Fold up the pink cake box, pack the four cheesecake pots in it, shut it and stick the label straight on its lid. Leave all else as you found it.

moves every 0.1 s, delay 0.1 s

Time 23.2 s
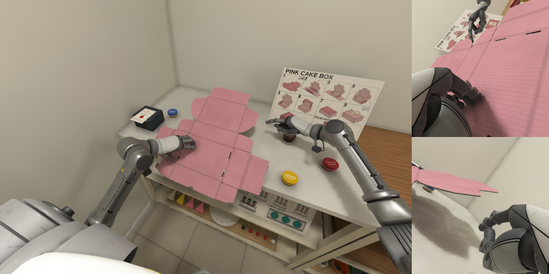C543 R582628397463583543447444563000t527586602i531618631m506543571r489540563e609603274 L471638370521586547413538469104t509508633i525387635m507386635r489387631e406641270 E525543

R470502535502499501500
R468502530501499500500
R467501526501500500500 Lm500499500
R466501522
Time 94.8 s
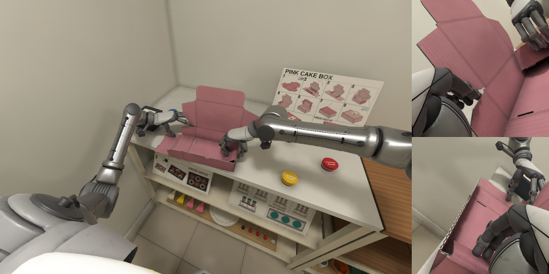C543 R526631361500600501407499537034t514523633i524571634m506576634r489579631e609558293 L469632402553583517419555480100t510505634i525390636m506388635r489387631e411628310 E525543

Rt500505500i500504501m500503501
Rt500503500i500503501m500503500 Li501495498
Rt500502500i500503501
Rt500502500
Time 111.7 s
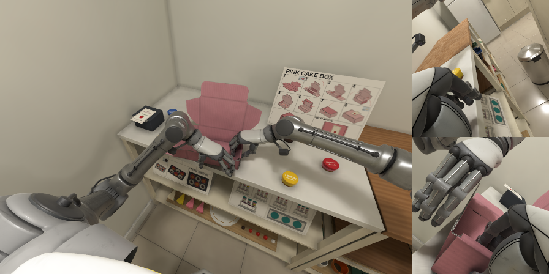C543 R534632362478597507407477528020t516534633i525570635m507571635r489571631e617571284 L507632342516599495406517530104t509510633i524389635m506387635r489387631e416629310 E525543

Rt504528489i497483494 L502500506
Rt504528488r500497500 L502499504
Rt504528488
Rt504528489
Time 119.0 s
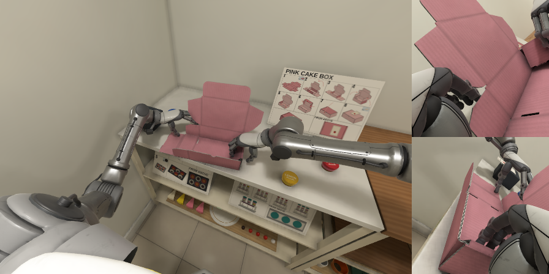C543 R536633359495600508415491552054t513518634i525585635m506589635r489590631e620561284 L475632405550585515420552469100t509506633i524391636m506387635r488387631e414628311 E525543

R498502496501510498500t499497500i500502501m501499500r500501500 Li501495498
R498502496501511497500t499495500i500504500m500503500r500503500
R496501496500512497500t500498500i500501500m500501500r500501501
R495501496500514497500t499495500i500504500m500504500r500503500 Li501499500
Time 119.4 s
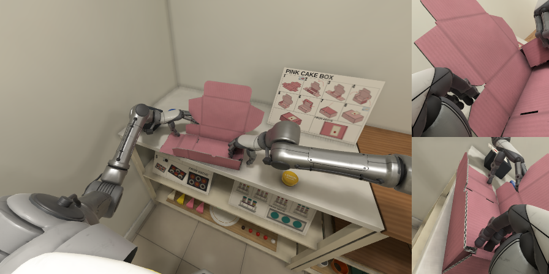C543 R535634358500600509424494565061t512513634i525589635m506591635r489594631e620568282 L475632405550585515420552469101t510505633i525388634m506387635r488387631e414629311 E525543

R494501496500515497500t500499500i500501500m500501500r501500500
R494501496500515497500t499496500i500504500m500504500r501502500 Li500501500
R493501496500515496500t500499500i500502500m500501500r500499501 Li500500499
R493501496500515496500t499495500i500505500m500504500r500502501 Lt500500501i500499499
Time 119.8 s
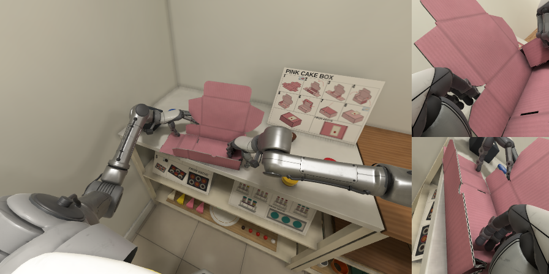C543 R532634357506599509438497578068t512510634i525593636m507594635r489597631e618574282 L475632405550585515420552469100t510505633i525390635m506387635r488387631e414629311 E525543

R493500496500516497500t499493500i500507500m500507500r500505500 Li500499500
R493500498500516497500t498490500i500509500m500510500r500508500 Lt500501500i500502501
R492501500500516497500t498490500i500510500m500510500r499511499 Li500504501
R491501501500517497500t499491500i500508500m500508500r499511499e479506513 Li500504501
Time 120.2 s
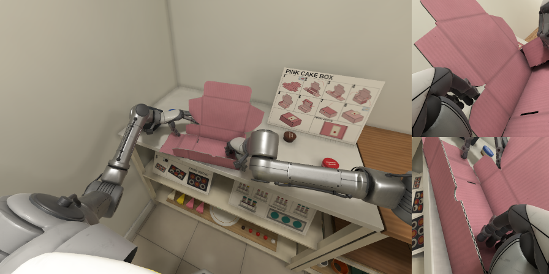C543 R529634356513599506461499592090t510499634i525604636m507605635r489607631e611581286 L475632405550585515420552469099t510505634i525392635m506387635r488387631e414629311 E525543

R490501502500517497500m500504500r499508499 Li500499501
R490501503500517497500 Li500497500
R491501503500518498500r499500500 Li500495499
R491501503500518498500r499498501
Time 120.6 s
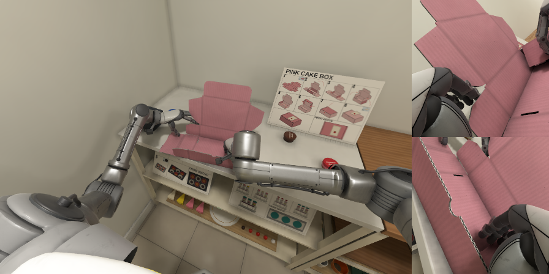C543 R525635357517599502486500599099t509494634i525608636m507608635r489615630e601584292 L475632405550585515420552469100t510505634i525390635m506387635r488387631e414628311 E525543

R491501503500517497500m500499500r500498501
R491500503501516497500t500501500r500493501
R492500503501515498500t500507501i500496501m500498500r500490501e475502510
R495500503500510499500t500517502i499491501m500495500r500491500 Lm501500501
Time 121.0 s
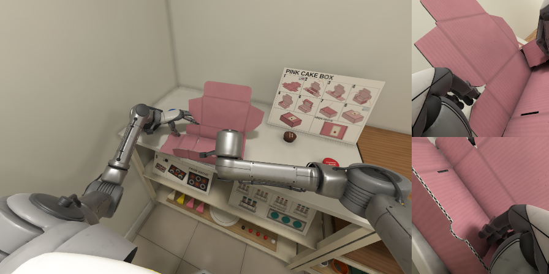C543 R521635358520598498510500599095t510496634i525607636m507607635r489609631e590586296 L475632404550585515420552469101t510505634i525387635m506387635r488387631e414629310 E525543

R498500503500505499500t500523502i499487502m500493501r500493500
R501500503t500524500i499487501m500492500r500495500
R501500503t499520498i500488500m500492500r499495500
R501500503t499518496i500490499m500493499
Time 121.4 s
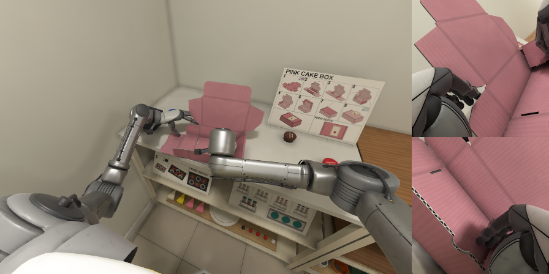C543 R521635359521598497515500599058t513521636i524590637m507598635r489602631e588586297 L475632405550585515421552469101t510504634i525387635m507387636r488387631e414629310 E525543

R501500504t498511498i500495500m500496500 Lm500499499
R501500504t501518494i500482496m500480498r500496501
R501500503t500508497i500487497m500482499r500493501
R500500502t499503498m500487499r500490500
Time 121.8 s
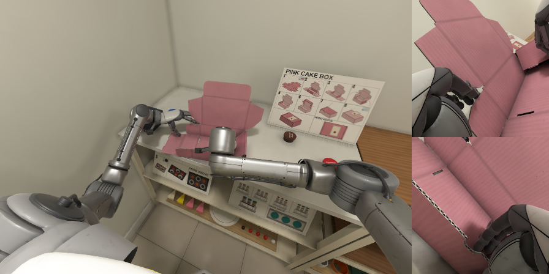C543 R521635361521598497515500599026t516534632i524573634m507579634r489597632e587586297 L475632404550585515421552469099t510502634i524387635m507387635r488387631e414629310 E525543

R500499502t499497501i500501501m500496501r500489500
Rt499495501i501503501r500489500 Li501501500
R501500500t499497501i501501501r500489500 Lm500501500
Rt497482501i500513501m500510501r500503500
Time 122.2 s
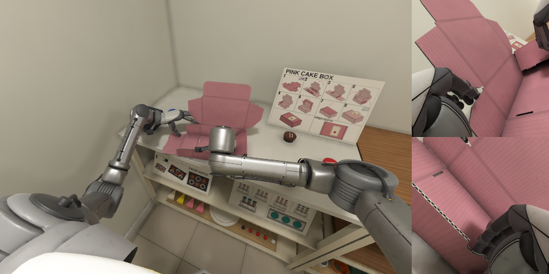C543 R521635361521598497514500599030t515529633i525575635m506575635r489583631e587585297 L475632404550585515421552468098t510502634i524389635m507387635r488387631e414629310 E525543

Rt499494501i500504500m500503500r500495500 Li502499500
Rt499495500i500504500m500504500r500499500
Rt500497500i500504500m500504500r500501500
Rt499492500i500508500m500509500r500507500 Li501500500
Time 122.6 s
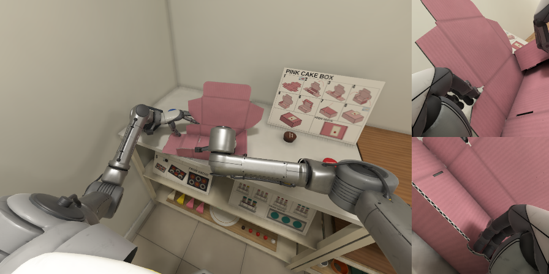C543 R521635361521598497514500599047t513519634i525582636m507582635r489582631e587585297 L475632404550585515421552468098t510502634i525387635m507388635r488387631e414629310 E525543

Rt498490500i500510500m500510500r500509500
Rt499491500i500509500m500509500r500512500
R501500499m500506500r499513499
Rr499510499
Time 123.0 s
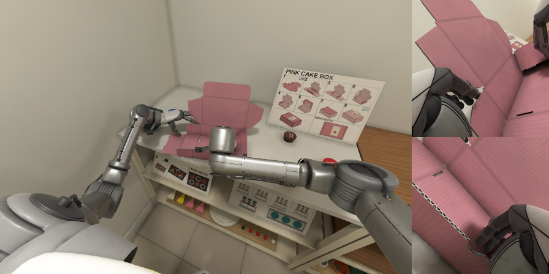C543 R521635361521598497515500599070t512508634i525594636m507594636r489596631e587586297 L475632404550585516421552468098t510502634i525388635m507388635r488387631e414629310 E525543

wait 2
Rr500499500
Rr500498500
Rr500497500 Li500499499
Rr500497501
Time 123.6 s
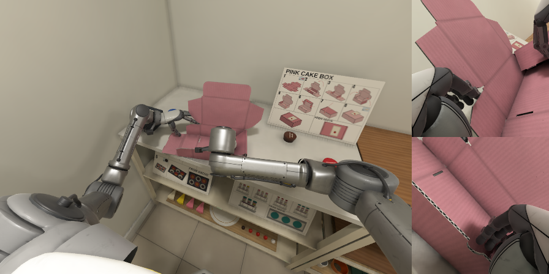C543 R521635361521598497514500599071t511507634i525594636m507595635r488600630e587586297 L475632404550585515421552468098t510502634i525388635m507388635r488387631e414629310 E525543

Rr500497501
Rr500497501
Rr501497500 Li501500500
Rr501497500 Li501501500
Li501503501
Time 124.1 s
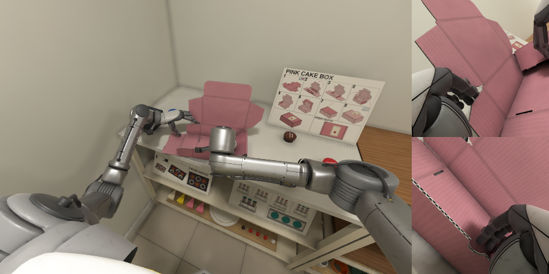C543 R521635361521598497514500599071t511507634i525594636m507595635r489596631e587586297 L475632404550585516421553468098t510502634i524388634m507388635r488387631e414629310 E525543

Li501504501
Rr499499500 Li501505502
Li501506502
Li500506501
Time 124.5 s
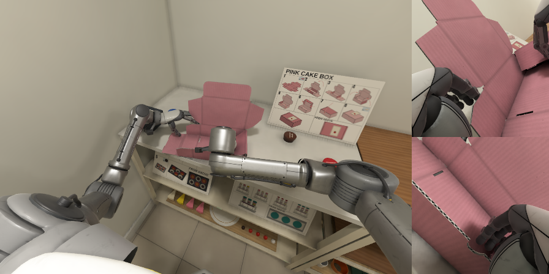C543 R521635361521598497514500599071t511507634i525594636m507595635r489595631e587586297 L475632404550585515421553468096t510502634i525392636m507388635r488387631e414629310 E525543

Li500506501
Li500506501
Li500506502
Rr499500500
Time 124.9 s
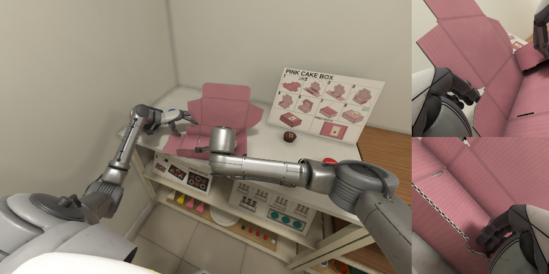C543 R521635361521598497514500599071t511507634i525594636m507595635r489595631e587586297 L475632404550585516421553469094t510502634i524397637m507388635r488387631e414629310 E525543

hold
Rr500501500 Li500500499
Rr500501500 Li500498499
Li500497499
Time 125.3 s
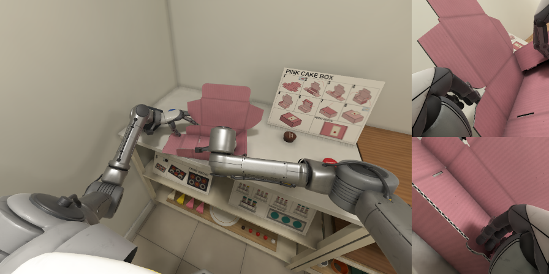C543 R521635361521598497514500599071t511507634i525594636m507595635r488595631e587586297 L475632404550585516421553469093t510502634i524399637m507388635r488387631e414629310 E525543

Li500499500
hold
Li501501501
Rr500501500
Li501499499
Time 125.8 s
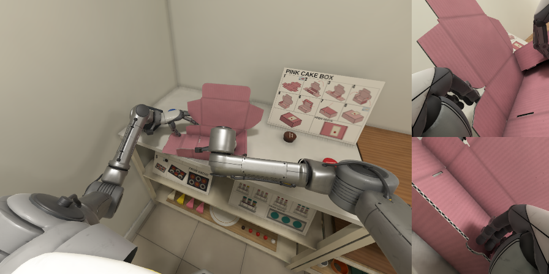C543 R521635361521598497515500599071t511507634i525594636m507595635r488595631e587586297 L475632404550585516421552469094t510502634i524397637m507388635r488387631e414629310 E525543

Li501498499
Li501496498
Li501494498
Li501492497
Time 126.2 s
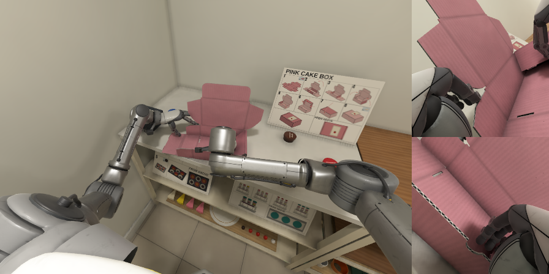C543 R521635361521598497515500599071t511507634i525594636m507595635r489595631e587586297 L475632404550585516421553469094t510502634i524396637m507388635r488387631e414629310 E525543

Li501491497
Li501490497
Li501491497
hold
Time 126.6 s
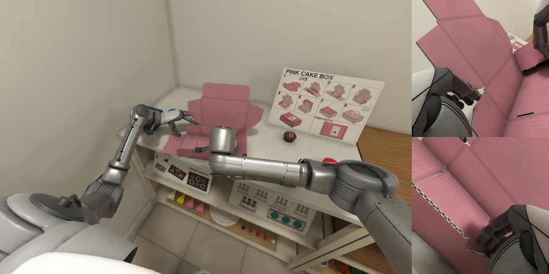C543 R521635361521598497515500599071t511507634i525594636m507595635r489596631e587586297 L475632404550585516421552469098t510502634i525388635m507388635r488387631e414629310 E525543

hold
hold
hold
Li500497499
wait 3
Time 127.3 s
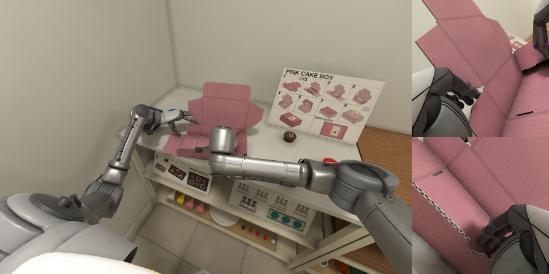C543 R521635361521598497515500599071t511507634i525594636m507595635r489596631e587586297 L475632404550585515421552469099t510502634i525386634m507388635r488387631e414629310 E525543

hold
Li501499500
hold
Li501500500
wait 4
Li500501500
Rr500499500
hold
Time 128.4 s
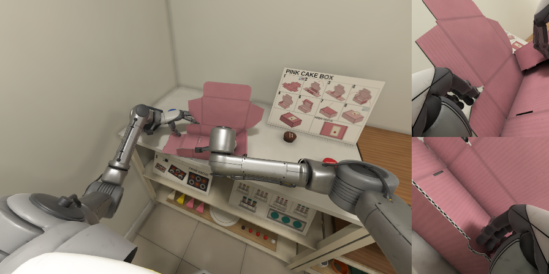C543 R521635361521598497514500599071t511507634i525594636m507595635r489596631e587586297 L475632404550585515421552469098t510502634i525388635m507388635r488387631e414629310 E525543

Li501499500
R501500500499499499500
R501500500497498498500
R501499501495496495500
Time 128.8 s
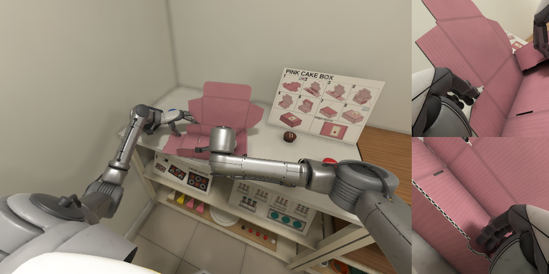C543 R521635361522598496513501599071t511507634i525594636m507595635r489595631e587585298 L475632404550585516421552469098t510502634i525387635m507388635r488387631e414629310 E525543

R501499502492493492500
R501499503490491491500t500499500i500501500r500501500 Li501501500m500499500
R501499503490491490500
R501498502490491490500
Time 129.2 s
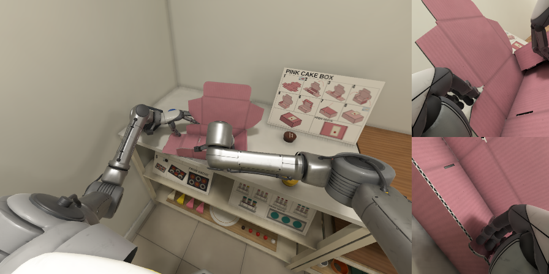C543 R522635362533593488504512599072t511507634i525595636m507595635r489595631e582579301 L475632404550585515421552468098t510502634i525388635m507387635r488387631e414629310 E525543

R501499502491491491500r500501500 Li501500500
R500501502492493493500 Li500502500
R501502501495496495500
R501503500497498497500t500499500 Li500504501
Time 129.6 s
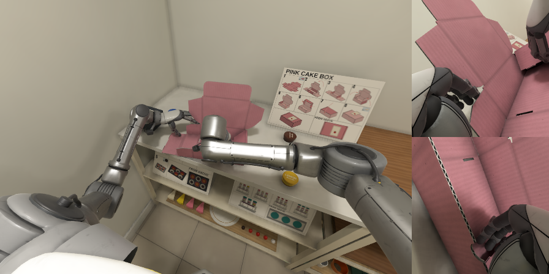C543 R523635362547586481495525597073t511507634i525595636m507595635r489596631e577576303 L475632404550585516421553468097t510502634i525390635m507387635r488387631e415629310 E525543

R501504499499499499500t500504500i500498500m500498500
R501504500t500510500i500495500m500497500r500498500 Li500504501
Rt501519499i500489500m500494499 Li500504501
R501503500t501520498i500487500m500492499r500496500 Li500504501m500501500
